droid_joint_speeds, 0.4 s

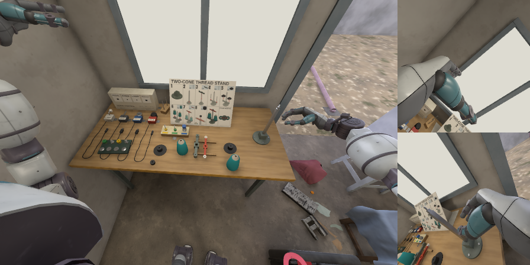R joints 50 50 -46 61 138 -55 -15, 760 -356 179, -13 91 -40, 99 14 -2, 25, tips 21 35 153, 30 81 155, 6 80 154. L joints 28 38 42 119 66 -74 69, 579 547 635, 69 -71 -14, -72 -69 -5, 85, tips 21 14 152, 22 -129 153, 8 -55 93. Torso joints 557. Base. Camera 118 15 752, 61 13 -78, 20 -98 0

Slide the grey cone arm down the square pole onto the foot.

[0.00, 0.00, 0.00, 0.00, 0.00, 0.00, 0.00, 0.64, 0.000, -0.052, 0.008, -0.008, 0.062, 0.008, 0.002, -0.050, -0.047, 0.00, 0.00, 0.00, 0.00, 0.00, 0.00, 0.00, 0.29, 0.000, 0.000, 0.000, 0.000, 0.000, 0.000, 0.000, 0.000, 0.000, 0.000, 0.000, 0.000, 0.000]
